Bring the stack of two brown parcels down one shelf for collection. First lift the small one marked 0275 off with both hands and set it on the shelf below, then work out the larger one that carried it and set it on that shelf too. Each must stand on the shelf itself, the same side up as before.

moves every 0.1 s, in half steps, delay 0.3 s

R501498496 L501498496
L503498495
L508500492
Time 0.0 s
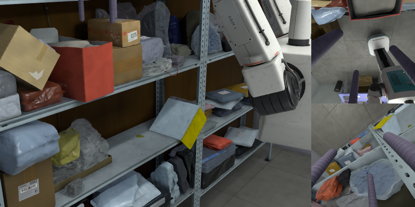C519 R596561725500600500455500411116e606493627 L460532544500600500545500589116e538490485

L516498486
L524498479
L527498474
L529498474
L524498479
L514500485
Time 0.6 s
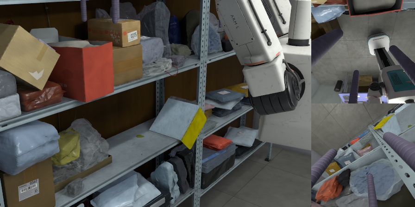C519 R596561725500600500455500411116e606493627 L464532541500600500545500589116e542487481

R500498498 L506500491
hold
hold
hold
hold
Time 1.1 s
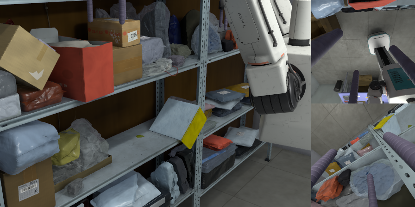C519 R596561725500600500455500411116e606493627 L468532537500600500545500589116e545486477

hold
hold
L502498492
hold
hold
L503498497
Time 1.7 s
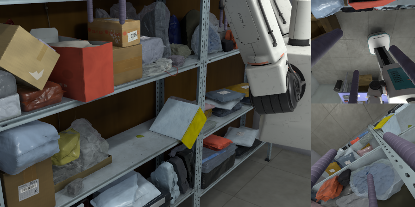C519 R596561725500600500455500411116e606493627 L468532537500600500545500589116e545486477

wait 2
R501500496 L501502496
R501508496e497514503 L501510496e493514502
R501516496e497524503 L501518496e493524502
R501524496e497532503 L501526496e493532502
R500530498e497538503 L501532496e495538503
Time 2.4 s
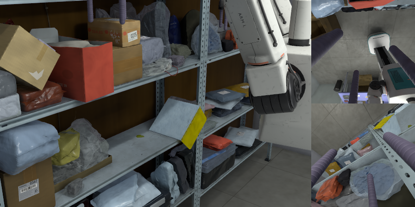C519 R596561725500600500455500411116e606493627 L468532537500600500545500589116e545487477

R500538498e497544503 L503540497e495542505
R501546496e497544503 L503546497e495542503
R503550497e495544503 L501550496e496542501
R503542497e497542503 L501542496e495542503
R501534496e498542501 L500536498e495542505
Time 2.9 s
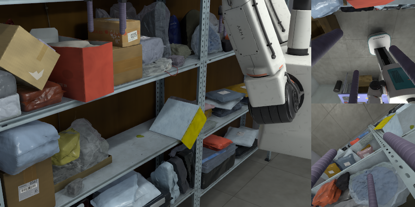C519 R595570725500600500455500411116e606503627 L469542537500600500545500589116e545497476

R501534496e498542501 L501536496e495542505
R500538498e497542503 L501540496e495542505
R500536498e497542503 L503538497e495542505
R501536496e497542503 L502538499e495542505
R501536496e498542501 L500536498e495542505
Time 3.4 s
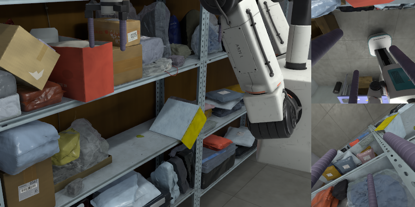C519 R596581725500600500455500411116e606512627 L468553537500600500545500589116e545505476

R501538496e497542503 L501540496e495542505
R500536498e497542503 L501538496e497542503
R502536499e497542503 L501536496e497542505
R503536497e500542502 L501536496e497542505
R501538496e498542501 L503540497e495542503
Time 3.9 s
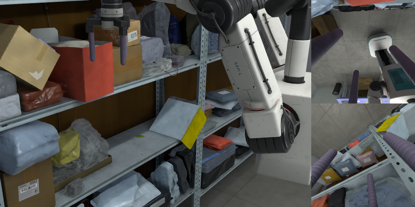C519 R596594725500600500455500411116e606526627 L468565537500600500545500589116e545519476

R501536496e497542503 L503540497e495542503
R500536498e497542503 L501538496e495542505
R500538498e497542503 L500538498e495542505
R501536496e498542501 L500538498e495542505
R501536496e498542501 L501538496e495542503
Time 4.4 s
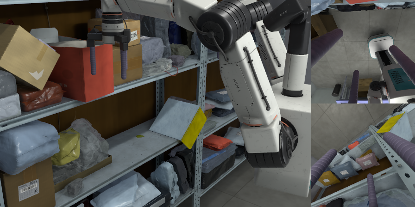C519 R596605725500600500455500411116e606537627 L469576537500600500545500589116e545530476

R500538498e497542503 L501538496e495542503
R502536499e497542503 L501536496e495540505
R502534499e498542501 L500536498e497540505
R501536496e498542501 L502538499e497542503
R501538496e498542501 L503538497e495542503
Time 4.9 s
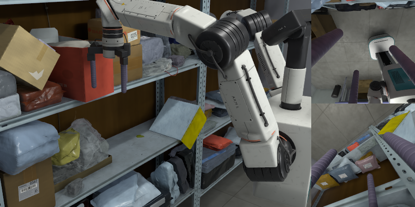C519 R596616725500600500455500411116e606548627 L468587537500600500545500589116e545541476

R501536496e500542502 L501538496e495542503
R500536498e499542504 L500538498e495542503
R500536498e497542503 L500538498e495542505
R500536498e498542501 L501536496e497542505
R500530498e500542502 L501532496e497542505
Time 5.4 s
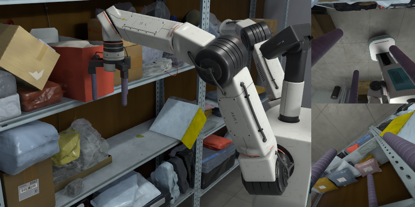C519 R596627725500600500455500411116e606559627 L468598537500600500545500589116e545552476

R501520496e500538502 L501522496e496538507
R503512497e498524501 L502514499e497524505
Re497510503 L502508499e495510503
R500500498 Le495502503
L501500496
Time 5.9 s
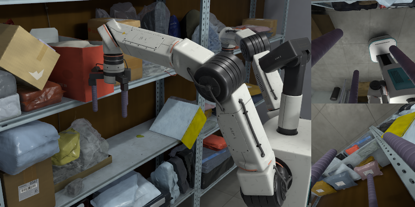C519 R596635725500600500455500411116e606567627 L468606537500600500545500589116e545560477

hold
hold
R505506495501498502460 L505494495500504500460
R508516492501496504460 L512490493500508502460
R511538490500492508460 L513490497496514501460
R508564492501488511460 L511490505492520500473
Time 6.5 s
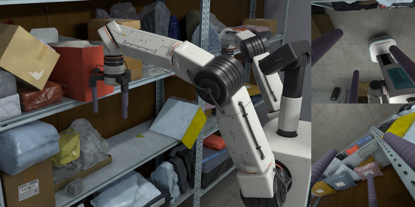C519 R596636725500600500455500411116e606568627 L469607537500600500546500589116e545561477

R506594491503486511473e503502503 L510492511488528499500
R506612485503484511500e503502505 L510492511488534499500
R504626470505480512500e505502505 L510490511486540498500
R498632458507480512500e507500506 L510486511485542500500
R489630448507482512500e506502508 L510484511485542500500
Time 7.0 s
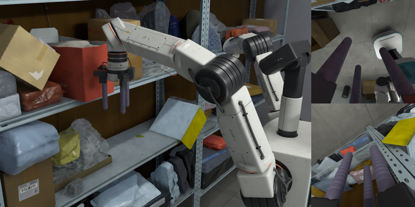C519 R598654723491600501464497407047e609567627 L471604538499600493562506578072e545561480

R475622438508484510500e504502509 L508486510485542500500
R461614426508488510500e502504507 L504486509487540501500
R451602419506490510500 L502484509489538501500
R438588412506494510500 L504484509489538501500
R427572407505496512500 L504484509491536502500
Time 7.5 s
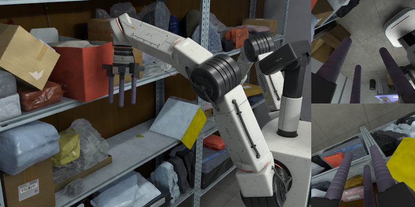C519 R594690709480598504481500402047e611567629 L474601542494598480588515546072e543562485

R418556402503500513500e515502512 L502484509493534502500
R410540400502504515500e518504517 L502482507495532505500
R402522400500506516500e529504522 L502482509497530505500
R398506399497510520500e542508531 L504482509497528505500
R394488405496514522500 L504482509496526507500
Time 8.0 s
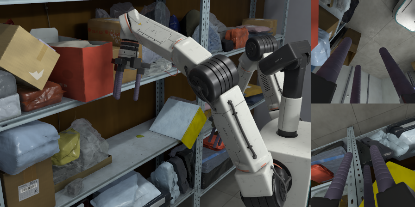C519 R574712684470595507484502401047e615568632 L474596545484596476597519512072e542563486

R395474409494516523500 L504482509498526508500
R393456410491520527500 L504482509500524506500e486506482
R392442414488524530500 L505480512502522507500
R393426419484528531500e549558573 L503480513504522509500
R396414424479530532500e524554558 L505482514504522509500
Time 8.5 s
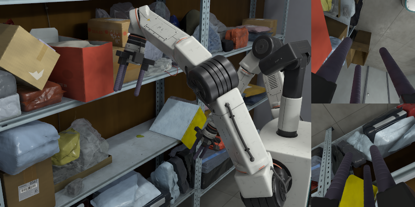C519 R546711657454589509473495404047e628572643 L475592548472594478596525485072e541563482

R399400427477530533500e509544544 L505482512506520508500
R406390432473532534500e500534533 L505480514506518508500
R413382438469534533500e494526523 L506480516508518510500
R420374442464534534500e490516514 L506480518508518510500
R429366447460534533500e492510508 L506480518508518508500
